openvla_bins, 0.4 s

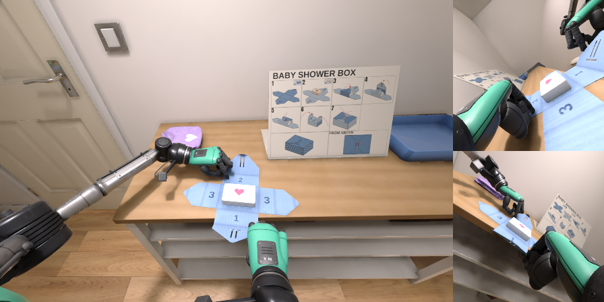R 68 214 434, 7 41 91, 6 -91 40, 0, tips 21 44 81, 18 45 124, 6 43 74, -10 40 66, -22 39 60. L 4 82 598, 63 62 47, -77 43 48, 0, tips 21 -44 81, 18 -42 122, 6 -44 75, -10 -40 66, -23 -39 60. Base. Camera 470, -5 -75 -66

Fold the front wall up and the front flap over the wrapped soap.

132 95 133 161 129 125 0 128 128 128 127 129 128 128 128 128 128 128 128 128 128 128 128 128 128 128 128 128 0 128 128 128 128 128 128 128 128 128 128 128 128 128 128 128 128 128 128
